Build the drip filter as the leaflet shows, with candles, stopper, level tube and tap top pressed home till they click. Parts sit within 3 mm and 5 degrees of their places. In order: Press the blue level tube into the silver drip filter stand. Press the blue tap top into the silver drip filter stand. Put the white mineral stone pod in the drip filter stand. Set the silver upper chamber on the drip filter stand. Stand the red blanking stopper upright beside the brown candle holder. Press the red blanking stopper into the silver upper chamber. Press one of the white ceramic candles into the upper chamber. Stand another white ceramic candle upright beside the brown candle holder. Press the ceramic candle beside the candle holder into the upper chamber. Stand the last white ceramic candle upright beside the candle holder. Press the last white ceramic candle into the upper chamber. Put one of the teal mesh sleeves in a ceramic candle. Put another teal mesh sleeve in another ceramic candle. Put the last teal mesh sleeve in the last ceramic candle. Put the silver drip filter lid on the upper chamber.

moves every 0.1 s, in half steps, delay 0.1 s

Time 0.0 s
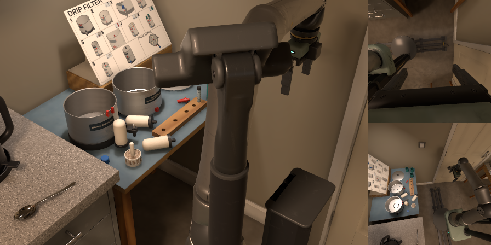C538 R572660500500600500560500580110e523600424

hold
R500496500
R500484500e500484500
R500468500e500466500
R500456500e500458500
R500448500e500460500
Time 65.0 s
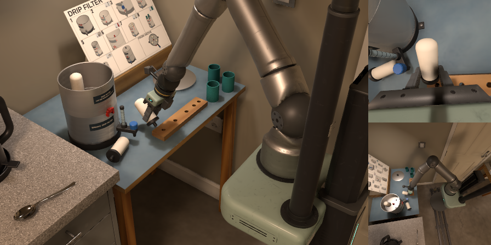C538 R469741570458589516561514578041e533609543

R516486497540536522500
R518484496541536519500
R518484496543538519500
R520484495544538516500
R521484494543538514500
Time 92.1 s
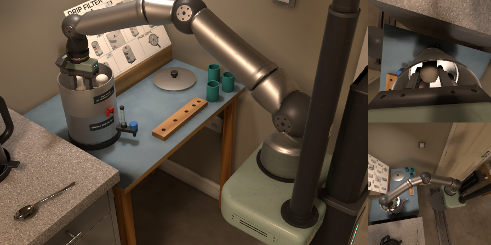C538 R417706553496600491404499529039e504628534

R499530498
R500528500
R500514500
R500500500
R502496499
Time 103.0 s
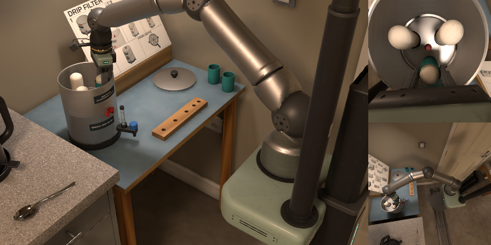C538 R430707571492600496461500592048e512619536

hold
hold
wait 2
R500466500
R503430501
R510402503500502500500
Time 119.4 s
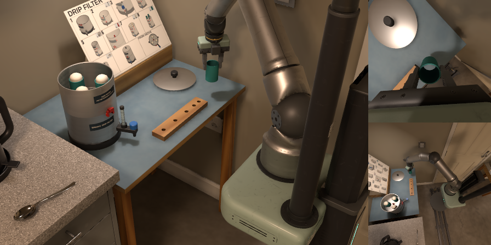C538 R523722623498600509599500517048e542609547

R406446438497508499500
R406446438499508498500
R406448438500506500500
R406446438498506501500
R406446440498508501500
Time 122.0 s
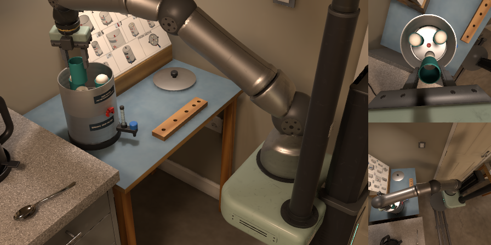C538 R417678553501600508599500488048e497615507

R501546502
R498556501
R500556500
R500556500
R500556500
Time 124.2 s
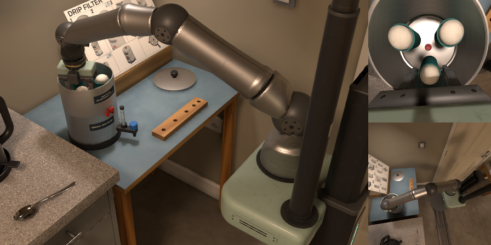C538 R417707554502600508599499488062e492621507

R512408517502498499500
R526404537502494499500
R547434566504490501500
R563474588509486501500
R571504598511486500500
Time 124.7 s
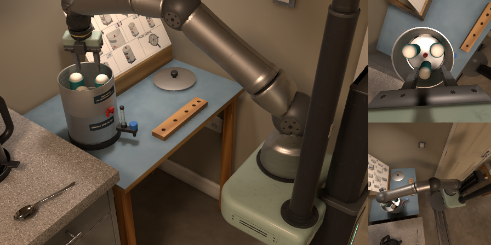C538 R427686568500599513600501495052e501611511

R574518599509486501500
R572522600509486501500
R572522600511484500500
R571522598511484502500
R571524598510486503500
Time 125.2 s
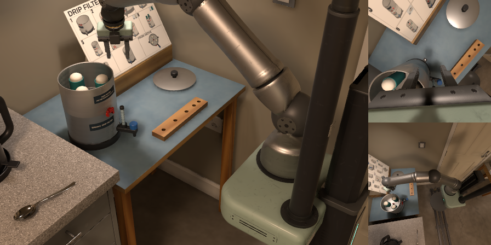C538 R445691593497598521600501508052e509608519

R572524600509486501500
R572524600511486500500e538508552
R571522598511486502500
R571522598510486503500
R569526599509486501500
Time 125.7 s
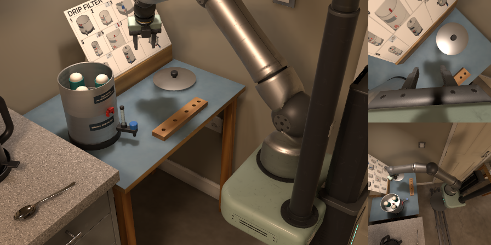C538 R465697621491595529597502522052e519610533

R568532597509484501500
R566544591510486503500
R562560584510488503500
R551582571509490501500
R539598556506492500500
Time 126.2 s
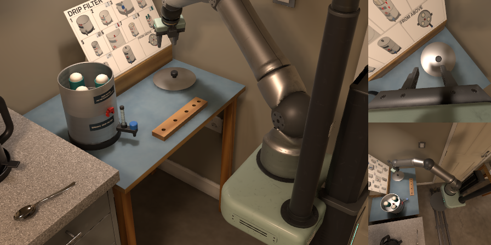C538 R483711646486592535594501535052e529620549

R526608537504494501500
R514610522503496501500
R506590511
R501562504
R499532498
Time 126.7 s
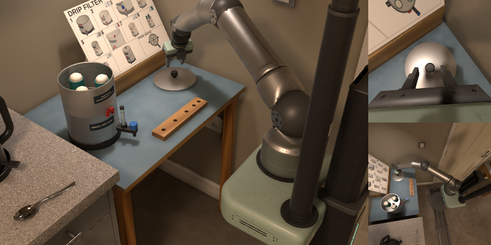C538 R489737654484592537592500539052e531638560

hold
hold
hold
R499520503
R498540507
R497542510
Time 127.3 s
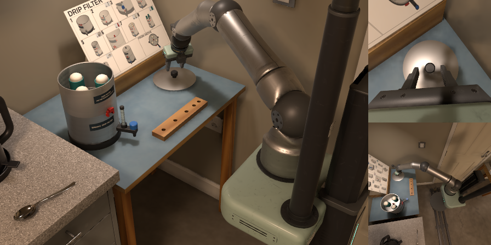C538 R489742654484591537592500539052e531642561

R498530507
R499516503
hold
R500500500
R500500500502500499460
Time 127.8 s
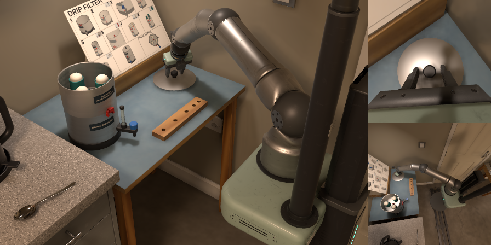C538 R488749655484592537592500539052e530649563

R500500500502500499460
R500500500500500500460
hold
R500500500
hold
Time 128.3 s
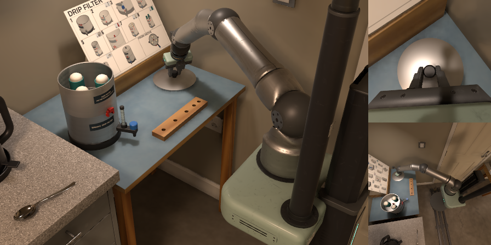C538 R488749655484591538592500539029e530649563

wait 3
R500468500
R500434500
R497404497
R492390490
R485382482
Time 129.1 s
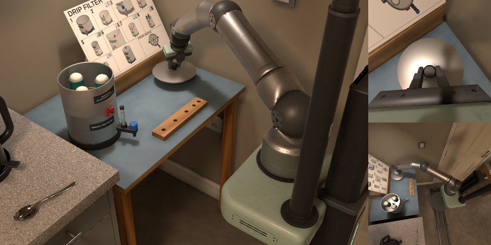C538 R488736655484591538592500539029e531640560

R480384473
R469392462
R462398452
R454408442
R447420434
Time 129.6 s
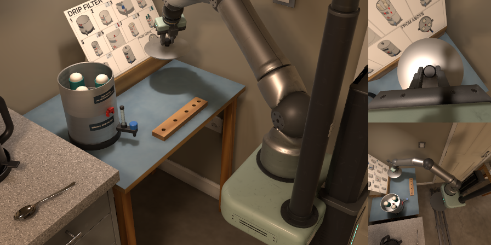C538 R481705646484591538592500539029e529619549

R439432424
R434444417
R431456414
R429466413
R427472409
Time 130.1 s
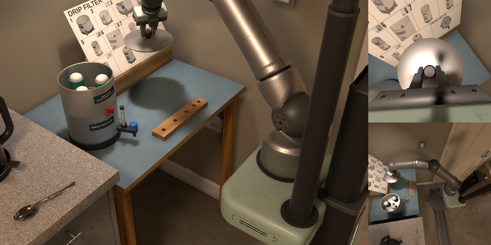C538 R464688625484591538592500539029e523606533

R429476408
R427478409
R427478409
R427478407
R427478409
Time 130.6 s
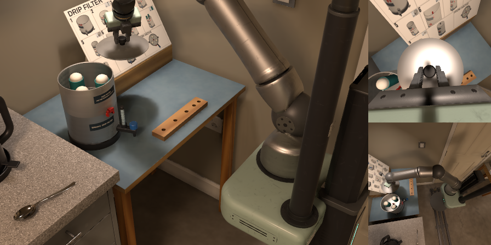C538 R444681599484591537592500539029e516601517

R427478409
R427482409
R431496412
R438512422
R462530452
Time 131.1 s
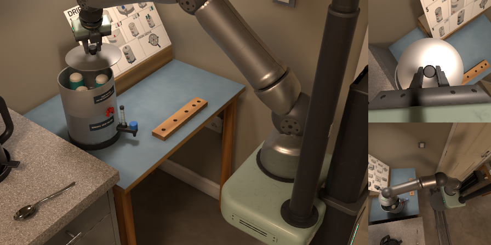C538 R424677573485591538592500539029e507602505

R487542481
R499530496
hold
R500498500
hold
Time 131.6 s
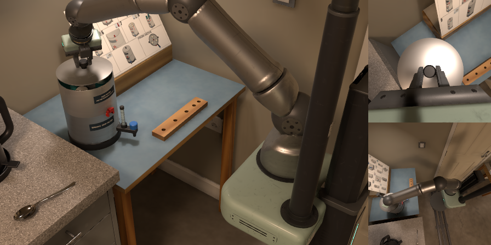C538 R418684567484591537592500539029e503605502

hold
hold
R500510500
R500522500
R500526500
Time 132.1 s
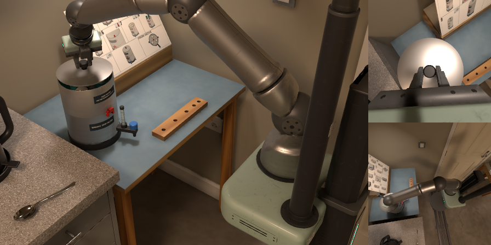C538 R418685567484591537592500539029e503605502

R500520500
R500512500
hold
R502500499
hold
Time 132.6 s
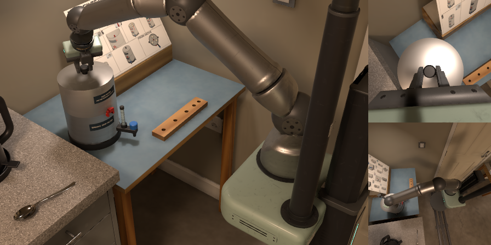C538 R418689567484591538592500539029e502606502

R500500500500500500519
hold
hold
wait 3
R500476500
R506450498500500500522
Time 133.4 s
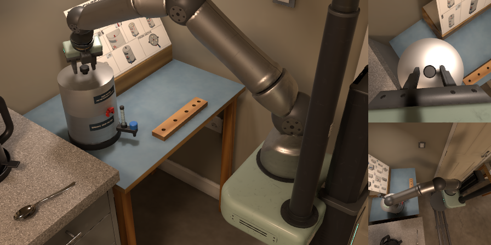C538 R418689567484591538592500539048e502606502

R528440484
R551446469
R572462457
R585482453
R587492452
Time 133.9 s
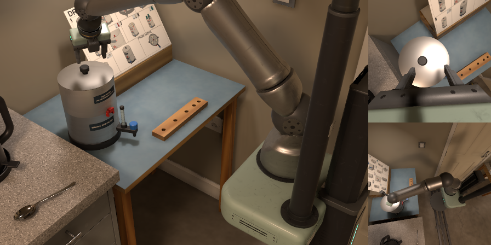C538 R431676559484591538592500539070e517591494

R581494452
R563496463
R543498476
R522500490
hold
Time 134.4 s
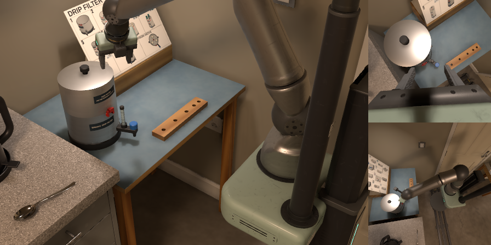C538 R448674550484591538592500539070e530583489

hold
hold
hold
hold
hold
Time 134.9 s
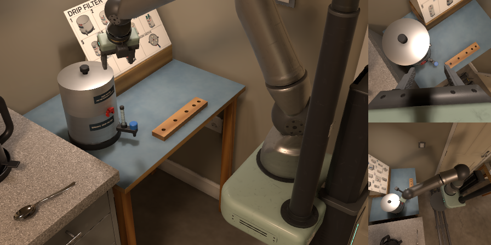C538 R449674550484591538592500539070e530583489

hold
hold
hold
hold
hold
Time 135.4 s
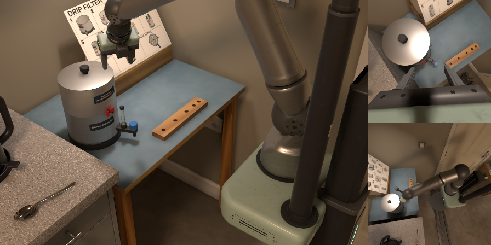C538 R449674550484591538592500539070e530583489

done
